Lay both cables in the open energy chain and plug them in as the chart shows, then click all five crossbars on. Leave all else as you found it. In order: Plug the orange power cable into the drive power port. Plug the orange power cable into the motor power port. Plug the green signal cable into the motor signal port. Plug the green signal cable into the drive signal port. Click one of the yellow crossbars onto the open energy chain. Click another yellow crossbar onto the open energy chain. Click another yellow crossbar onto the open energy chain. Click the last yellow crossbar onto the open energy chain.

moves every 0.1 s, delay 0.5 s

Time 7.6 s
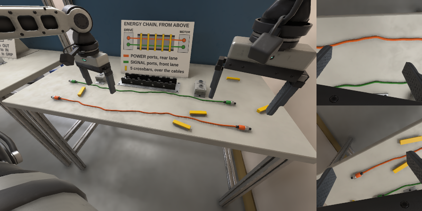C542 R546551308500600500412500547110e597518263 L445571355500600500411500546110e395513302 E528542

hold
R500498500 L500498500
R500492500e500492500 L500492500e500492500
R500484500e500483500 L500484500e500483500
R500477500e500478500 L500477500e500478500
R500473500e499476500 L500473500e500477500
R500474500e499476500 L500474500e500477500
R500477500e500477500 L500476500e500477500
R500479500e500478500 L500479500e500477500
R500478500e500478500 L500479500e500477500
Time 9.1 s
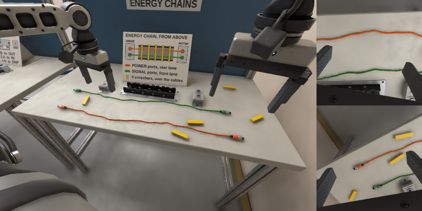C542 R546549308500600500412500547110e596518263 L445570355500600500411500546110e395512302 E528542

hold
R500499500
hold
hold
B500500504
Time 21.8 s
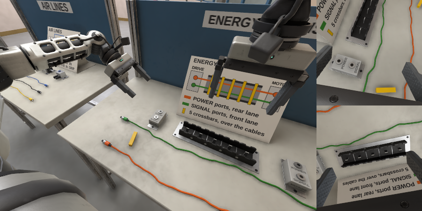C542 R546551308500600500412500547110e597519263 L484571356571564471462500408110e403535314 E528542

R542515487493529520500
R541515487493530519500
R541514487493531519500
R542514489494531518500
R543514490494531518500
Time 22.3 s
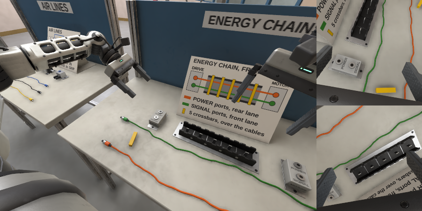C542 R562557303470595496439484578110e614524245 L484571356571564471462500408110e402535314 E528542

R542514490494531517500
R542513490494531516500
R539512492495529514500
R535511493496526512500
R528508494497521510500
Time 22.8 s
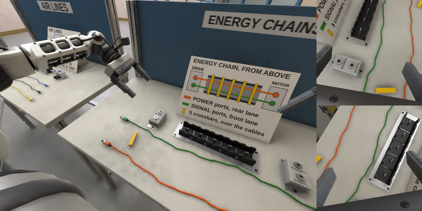C542 R585565296441580512497483599110e624535219 L484571356571564471462500408110e402535314 E528542

R520506496498515507500
R510503498499508503500
hold
R500500500
hold
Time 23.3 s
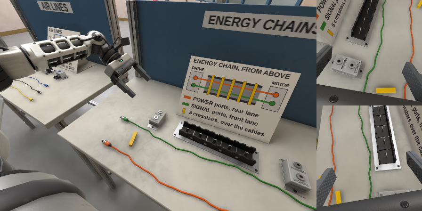C542 R604571292435566538548498588110e624538201 L484571356571564471462500408110e402535314 E528542

E498501
E481506
E451514
E421523
E404528
E410527
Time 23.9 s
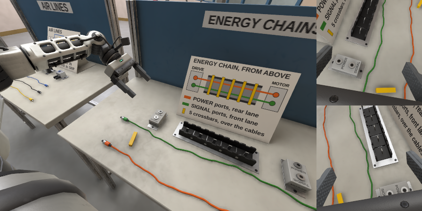C542 R607572292436564541554500584110e624539199 L484571356571564471462500408110e402535314 E528542

E437519
hold
hold
hold
hold
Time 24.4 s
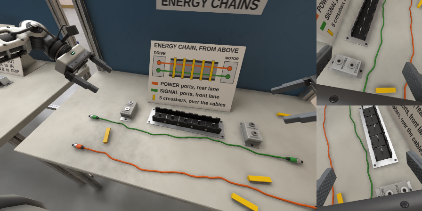C548 R577569327425564515520500598110e627536247 L440569343577564498498500400110e379533274 E507548

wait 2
R509511489499500493492 L497510490500501508492
R519522476499499484478 L494522478499502516478
R528531464499498477500 L491531467499502523500
R533536458498498473465 L488536462499502527487
R535538455498498471500 L486539459499503530500
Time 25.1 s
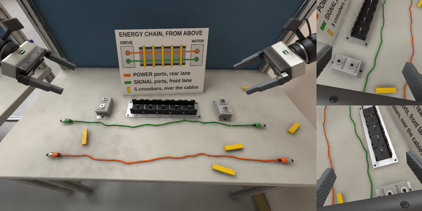C550 R566569336424564507508500600110e624536262 L427569336576564507510500400110e375532260 E500550

R536538455498498470487 L485540457498503531486
R537537455498498470500 L485539457498503531500
R537536456498498470488 L485537459499503531489
R535533459499498472500 L486533463499503528500
R532529463499499475494 L488528467499502525494
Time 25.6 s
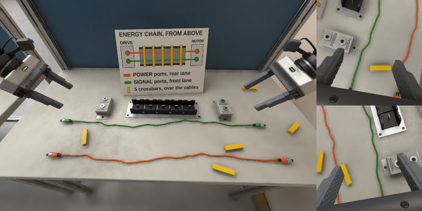C550 R578583320451587504506499600075e629533248 L423583321549587504506501400075e371531250 E500550

R526523469499499480500 L490522474499501520500
R519517477499499484500 L493516481500501514500
R510509488499499491500 L496509490500501508500
R503503497
R500501500
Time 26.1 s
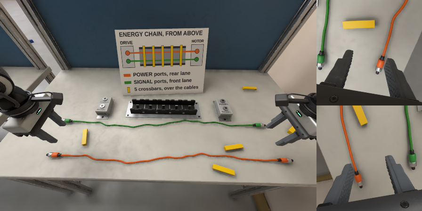C550 R597602297502600501502499600044e630529235 L415602299497600500500500400044e371533246 E500550

hold
R500501500500500499497 L499500500500500501497
R504504500500501494500 L496504500500500506500
R507508500499501487495 L493509499500500512493
R511513499499500481500 L489513500500500519500
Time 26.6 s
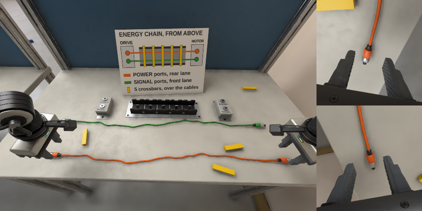C550 R604608289521598500501500600044e630529233 L413608293479598500499500400044e371534248 E500550

R513515500500500478494 L487514501500500523494e512513535
R513514500500501478500 L488514500500500522500e515513535
R510513500500501480500 L489513501501501519500
R508513499500500485500 L491513500501501514500
R506513499500499491500 L494513499500500509500
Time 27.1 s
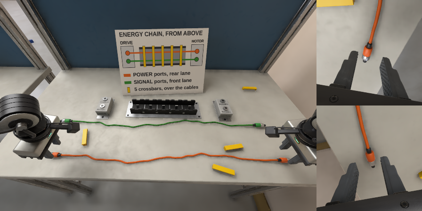C550 R606610289533594499502501600036e630532239 L411610292467594500499500400036e373537255 E500550

R504513500500500496500 L496513499
R503513500e498503507 L497513500500500501500
R502508500 L498508500
R500503500500500500470 L500503500500500500470
hold
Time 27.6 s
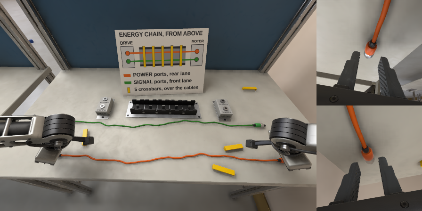C550 R612618289563578499502500600030e627542250 L405618293438578501498500400030e379544268 E500550

R500500500
hold
hold
hold
R501489500 L499488500
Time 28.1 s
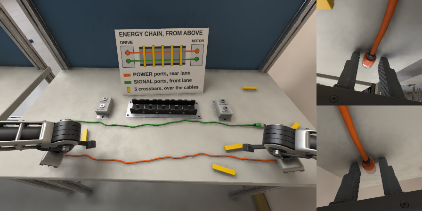C550 R613622289564577499502500600017e627543252 L404622293436577501499500400017e380546269 E500550

R501476501 L498476501
R499465504 L496465504
R498462511 L496462511
R498467527 L496467527
R498475542 L496475542
R498481550 L496480551
R498484551 L497483552500501501500e513491524
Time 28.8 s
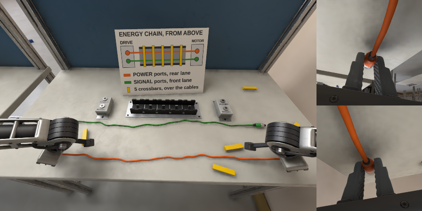C550 R613616289564577499502500600016e628539250 L403615293436577501498500400016e378542266 E500550

R499488552 L497489552
R499494554 L498495553
R500501554 L499502554
R500505553 L499505554
R500507551 L499507551
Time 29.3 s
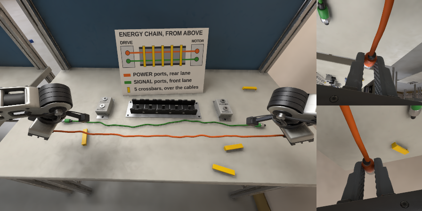C550 R612601308564577498503500600016e624540261 L401600311436577500499499400016e381537273 E500550

R500507547 L499508546
R500512535 L500513535
R500517522 L501517523
R498519510 L503518510
R495516503 L505516503500500499500
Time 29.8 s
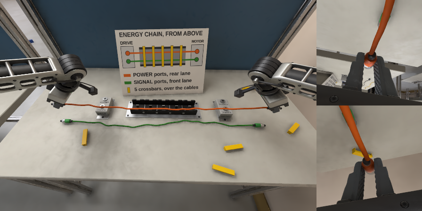C550 R611600336564577498503501600016e613544280 L400600340436577500498499400016e393538288 E500550

R493510501500499503500 L507511500500500496500
R491505501500500507500 L509505499500500493500
R490502500500500512500 L510502499500500488500
R489501499501500516500 L511501500500500484500
R488500500501500518500 L511500499500500482500
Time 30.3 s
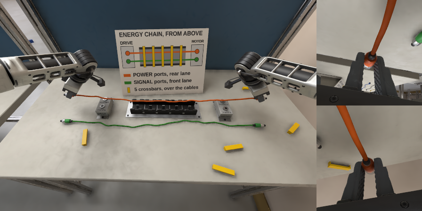C550 R610608349564577498502500600016e605548287 L401607353436577501498499400016e402542294 E500550

R487500500501500519500 L512500499500500482500
R488499500501501519500 L512499500501499481500
R488498500501501519500 L513498500502498481500
R488497501502501520500 L513497500503497480500
R487497501502501521500 L513498499503496479500
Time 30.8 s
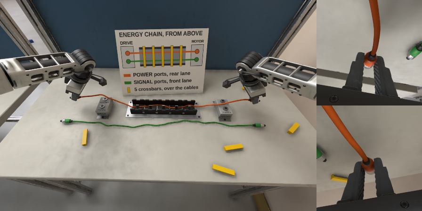C550 R605610349548588499502500600016e607547285 L406609353452588501498500400016e398542291 E500550

R487496500502502521500 L513497499504496479500
R486496500502502521500 L513496500505495479500
R487495500503502521500 L513495500505495479500
R487495500503502521500 L513495500505495479500
R488495500502502519500 L513495499504495480500
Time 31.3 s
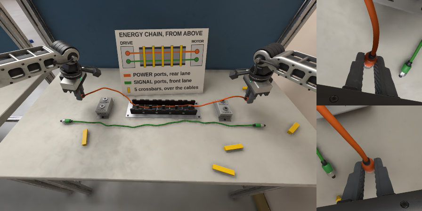C550 R598609350515599501504498600016e612547280 L413608353485599503502503400016e392542285 E500550

R489495501502502517500 L511495499504495482500
R492496501502502514500 L508496500503496485500
R494497500501501511500 L506496500502497489500
R496498500501500506500
L501499500501500498500
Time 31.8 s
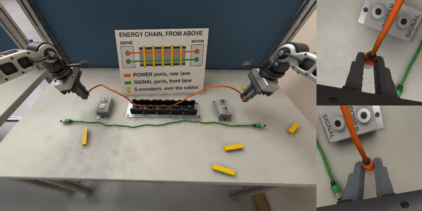C550 R591606350476597505508496600016e615548275 L420606353523597512513509401016e385544277 E500550

R500500500500500500500
hold
hold
R497500501500502503500 L504500501501495497500
R493499502501504507500 L507499502502490494500
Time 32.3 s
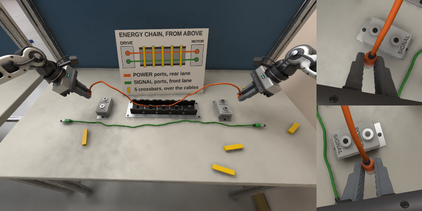C550 R588605350458590508511496599016e616550273 L423604353540590518521510403016e383546273 E500550

R490498503502505511500 L510499503504486490500
R489498504502506512500 L512498503505483488500
R489498503502507513500 L512498504505481487500
R489498504502507513500 L512498504504481487500
R489499504502507512500 L512499503504481487500
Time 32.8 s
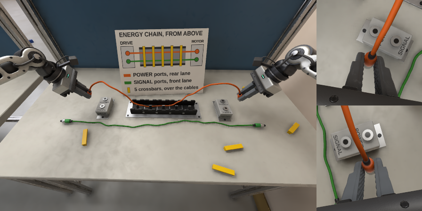C550 R587605350456589509513496599016e616550273 L424604353542588521526511404016e382546272 E500550

R488500503502507511500 L511500503504481489500
R488500502502507510500 L511502502503482490500e496497493
R488501501501507509500 L511502501502483492500
R490503501501506507500 L510502500501485494500
R492504500500505505500 L508503500501487495500
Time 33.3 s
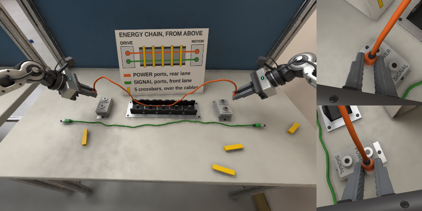C550 R581604352439577518525497597016e616554270 L430604355550575543557509418016e379548264 E500550

R495506500500503503500 L505506500501491497500
R497507500 L503508500500495498500
R498511500500501501500 L502511500
R499513500 L500513500
R501515499e498503502 L500515499
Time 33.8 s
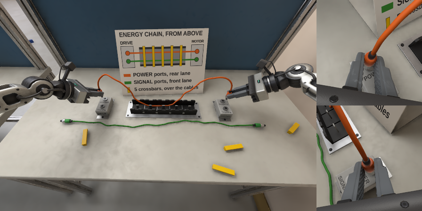C550 R575605353430566528537500593016e617557266 L436604356544566561580502440016e377547262 E500550

R501517499 L500517498
R500516499 L500516499
hold
hold
hold
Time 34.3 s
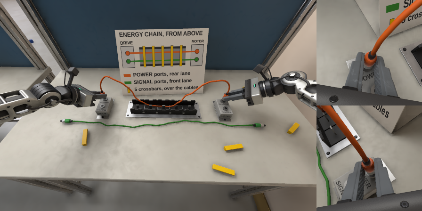C550 R574609353429563530540500592016e616559267 L437609356542564565584500445016e379550263 E500550

hold
R500506499499500499500 L500506499498500501500
R500502499499500500514 L500501500499500501515
R500501499 L500500500500500500500
R500498500500500500500
hold
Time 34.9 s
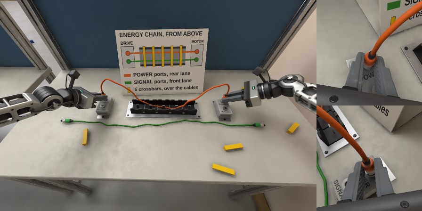C550 R574610354428563531540500592016e616559267 L437610357542562566584500445016e379551263 E500550

R501498500 L499498499
R506491499 L495490498
R511482498500499499506 L490481496499502501503
R514477497500495499500 L489480496499508501500
R514476497499491498508 L491483497499513501500
